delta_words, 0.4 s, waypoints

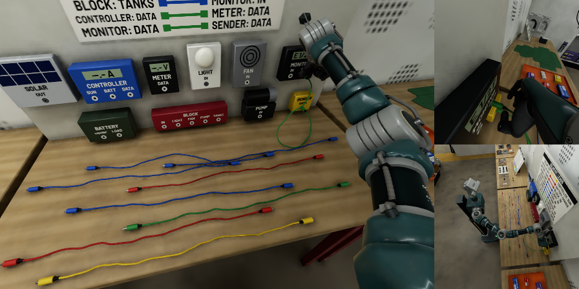R 348 321 683, -9 90 43, 98 0 21, 16, tips 16 25 106, 17 69 108, 6 43 68, -10 42 59, -22 40 52. Base. Head -12 45. Camera 519, 0 71 70, 100 0 0

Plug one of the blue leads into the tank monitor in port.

R right 33 up 20 near 158 tipaway 0 close 1t500501500i500499500m500500506r500498507l501498507 B500500500
